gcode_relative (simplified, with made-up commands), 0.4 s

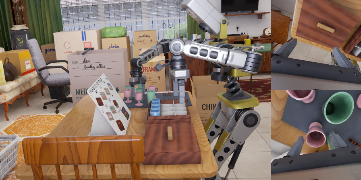R 482 -259 843, 0 0 -100, -82 -57 0, 76. L 377 460 1012, 0 0 -100, -3 -100 0, 110. Base. Camera 642 1634 1354, -7 -97 -25, -99 9 -6

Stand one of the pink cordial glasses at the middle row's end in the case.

T1 G91 G1 X0.0 Y0.0 Z0.0 A0.0 B0.0 C0.0 S43.6
